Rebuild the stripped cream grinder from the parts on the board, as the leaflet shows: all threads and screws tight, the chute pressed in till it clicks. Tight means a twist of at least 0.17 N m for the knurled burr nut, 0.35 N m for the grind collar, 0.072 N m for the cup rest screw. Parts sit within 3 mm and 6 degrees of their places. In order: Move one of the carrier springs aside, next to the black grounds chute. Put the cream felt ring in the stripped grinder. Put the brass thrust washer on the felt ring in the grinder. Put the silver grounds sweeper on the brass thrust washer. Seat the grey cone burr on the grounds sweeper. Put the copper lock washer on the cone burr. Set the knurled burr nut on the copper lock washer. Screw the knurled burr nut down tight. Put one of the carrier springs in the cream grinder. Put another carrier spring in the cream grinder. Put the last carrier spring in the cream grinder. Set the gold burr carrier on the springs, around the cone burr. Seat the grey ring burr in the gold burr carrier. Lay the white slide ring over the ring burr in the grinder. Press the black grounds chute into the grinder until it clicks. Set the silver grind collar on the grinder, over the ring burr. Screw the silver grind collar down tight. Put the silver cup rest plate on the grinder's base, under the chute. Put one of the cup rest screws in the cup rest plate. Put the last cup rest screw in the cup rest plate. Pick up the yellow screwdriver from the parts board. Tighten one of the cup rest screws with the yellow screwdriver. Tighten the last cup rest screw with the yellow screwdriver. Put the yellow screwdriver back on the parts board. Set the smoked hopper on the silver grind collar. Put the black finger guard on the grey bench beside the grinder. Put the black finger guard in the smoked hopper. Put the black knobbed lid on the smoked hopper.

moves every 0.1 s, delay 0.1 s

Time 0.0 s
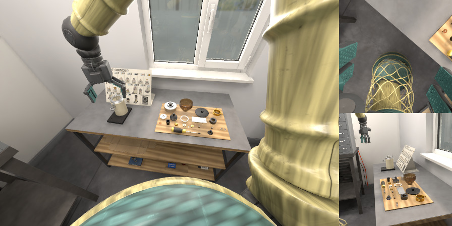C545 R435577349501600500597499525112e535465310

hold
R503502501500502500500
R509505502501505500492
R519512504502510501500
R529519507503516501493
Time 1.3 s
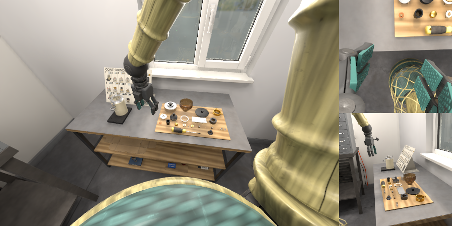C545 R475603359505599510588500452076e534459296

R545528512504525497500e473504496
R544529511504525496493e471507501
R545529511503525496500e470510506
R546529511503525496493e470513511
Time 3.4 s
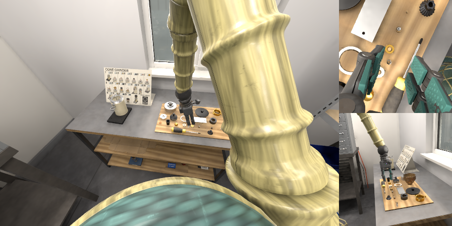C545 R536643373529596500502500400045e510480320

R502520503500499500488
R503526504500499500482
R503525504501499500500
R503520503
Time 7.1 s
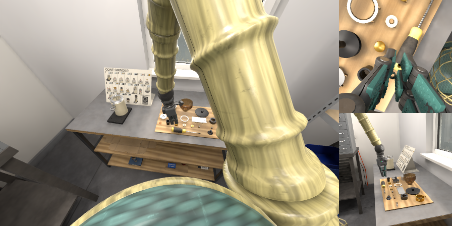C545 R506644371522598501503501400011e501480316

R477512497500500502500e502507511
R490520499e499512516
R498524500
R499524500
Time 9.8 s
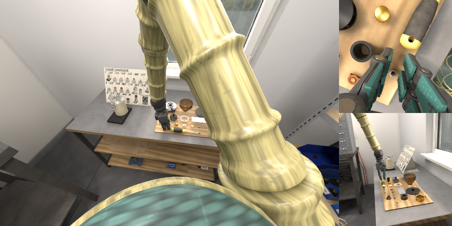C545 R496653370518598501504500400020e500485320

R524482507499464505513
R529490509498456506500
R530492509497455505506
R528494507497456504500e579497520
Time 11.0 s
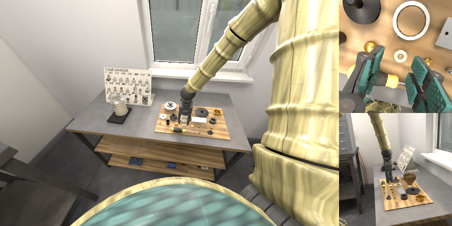C545 R527651378499600500599501486046e571488338

hold
hold
hold
hold
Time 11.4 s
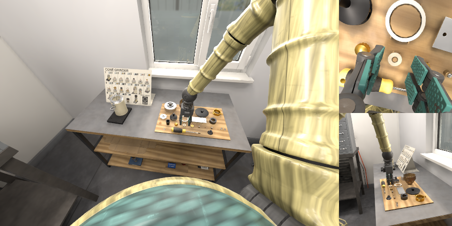C545 R529654379500600500599500486046e571490340

R500505501500500500494
R499510501500500500492
R499513500
R499513500
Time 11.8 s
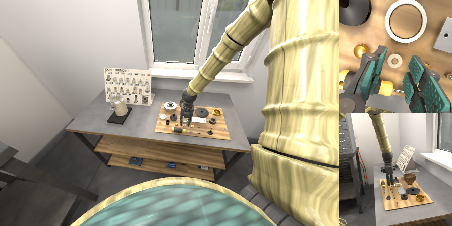C545 R529656379500600500599500486038e569491341

R499509500
R500505500
hold
hold
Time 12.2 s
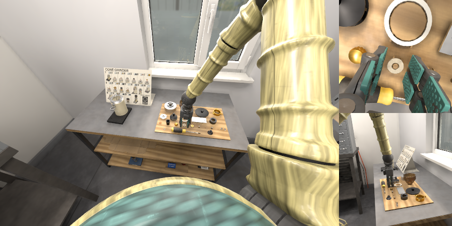C545 R529660379500600500599500486038e567493344

R499500500500500500481
hold
hold
hold
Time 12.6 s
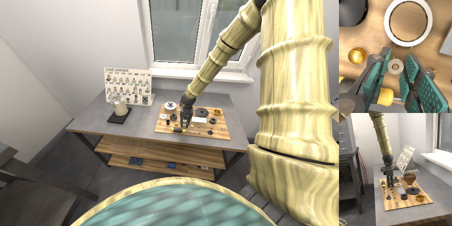C545 R529660379500600500599500486023e567494344

R500499499
R500496499
R500492500
R500487500
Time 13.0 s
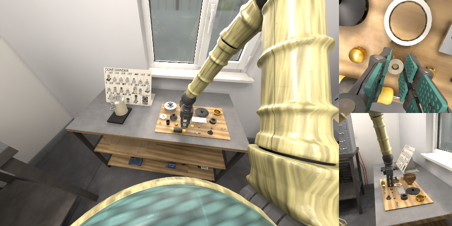C545 R529659379500600500599500486023e567493343

R500484500e511492491
R500486500e510493492
R500491499e507496495
R500495500e504498497
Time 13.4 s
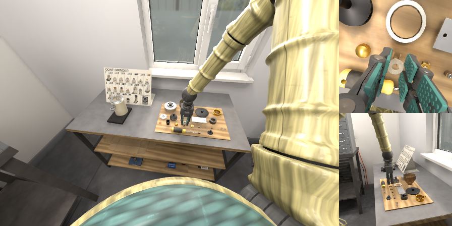C545 R529653379500600500599500486023e571490340

Re501499499
hold
hold
R497494500
R493487501
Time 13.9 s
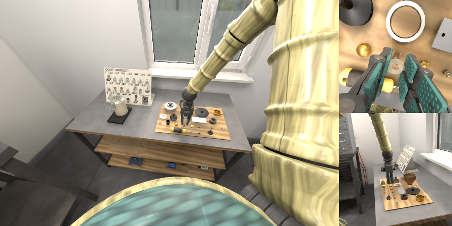C545 R529653379500600500599500486023e571489339

R484477504e503491491
R475470506e501490490
R465469509500499500500e493491492
R457473511e486495498
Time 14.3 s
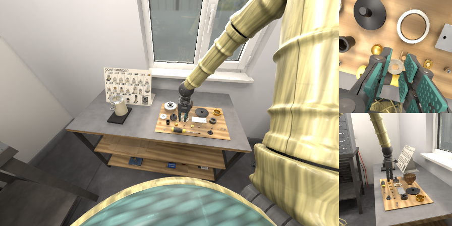C545 R520642381500600500599500486023e570485335

R452477513e480499502
R451480514500499500500e477501504
R451482513e475503505
R450481513e475503505
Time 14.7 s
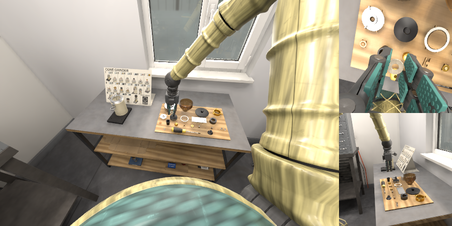C545 R503633387500600500599500487023e563484336

R451481513
R451482513500499501500
R451482513
R450481513e472506505
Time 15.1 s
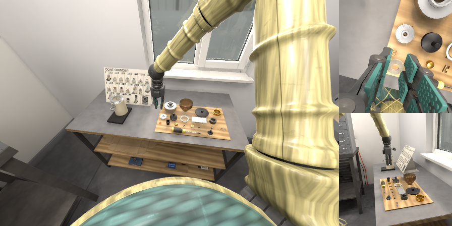C545 R478624393500600500599500488023e548486338

R450481513500499500500e473508506
R451481514e471509505
R451482513e470509504
R451483513501499501500e469510503
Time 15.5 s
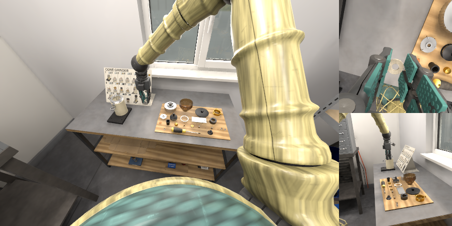C545 R459617399501600499599499489023e538489340

R450483513e467512503
R450486514e466516504
R448488514e463519505
R448491514500499500500
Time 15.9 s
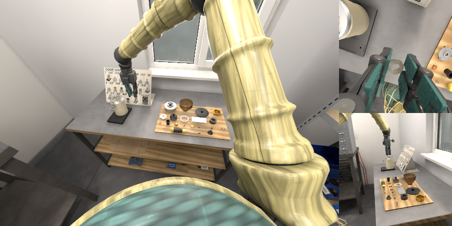C545 R438609405500600500599500490023e523495342

R448494514
R448498514501499501500
R453503513
R461508511
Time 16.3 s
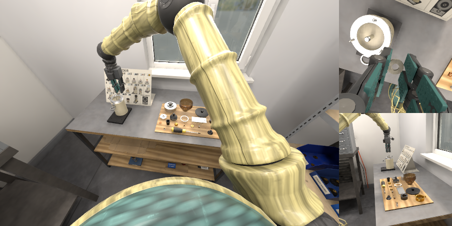C545 R415607411500600499600500491023e505506344

R475512507e480524505
R488513503
R498508501
hold
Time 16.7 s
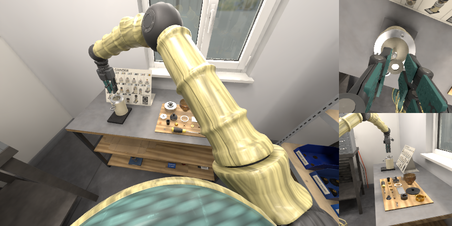C545 R403612414500600500600500491023e495517345

R500499500
hold
hold
R500502502500499499500
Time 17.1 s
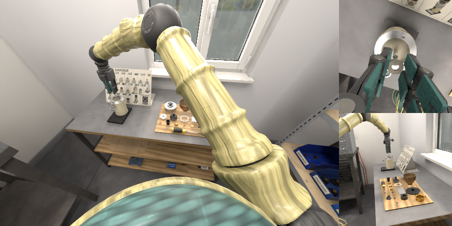C545 R403612414500600500600500491023e495517346

R499504503
R498506503
R499507502
R500507500
